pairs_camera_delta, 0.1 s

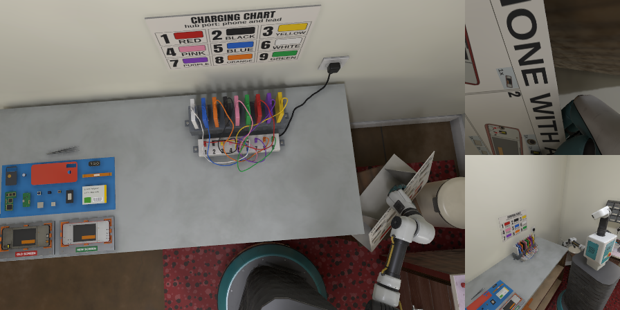R 657 157 1380, 59 -27 76, -75 -55 38, 0, tips 15 38 124, 22 50 125, 3 53 125, -13 55 122, -28 57 109. Base. Camera 2091, -1 -17 -99

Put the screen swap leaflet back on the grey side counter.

position x=+17 y=+12 z=-12 rotation rx=+3.5 ry=-4.0 rz=+0.7 thumb thumb_x=+2 thumb_y=+18 thumb_z=-7 index index_x=-2 index_y=-10 index_z=-4 middle middle_x=+1 middle_y=-6 middle_z=-3 ring ring_x=+1 ring_y=-2 ring_z=-1 little little_x=+0 little_y=-1 little_z=-1 | base forward=+0 left=+0 turn_left=+0.0
